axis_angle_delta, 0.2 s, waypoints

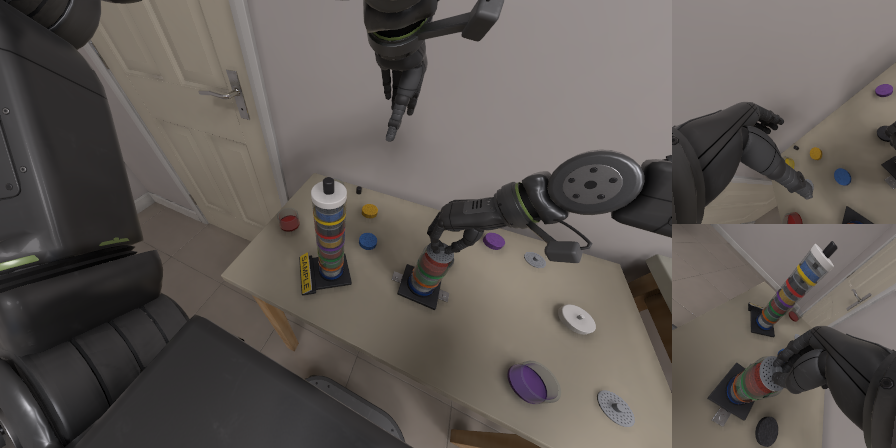R 420 -36 155, 0 1 -100, 0 100 1, 3, tips 13 32 104, 20 49 106, 5 45 105, -9 36 47, -18 35 42. L 483 101 332, 0 0 -100, -100 -1 0, 81, tips 13 10 103, 18 -89 104, 3 -90 105, -11 -90 102, -24 -88 86. Base. Camera 123 35 488, 59 29 -75, 44 -90 0

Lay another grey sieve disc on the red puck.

right position: 0.0 0.0 -0.2; rotation: -0.95 -0.30 -0.01 0.5; gripper: 0.0; thumb: 0.1 1.0 -0.3; index: -0.1 -0.7 -0.3; middle: 0.0 -0.4 -0.2; ring: 0.0 -0.1 0.1; little: 0.0 0.0 0.0
left position: 0.0 0.0 0.0
base: 0.0 0.0 0.0
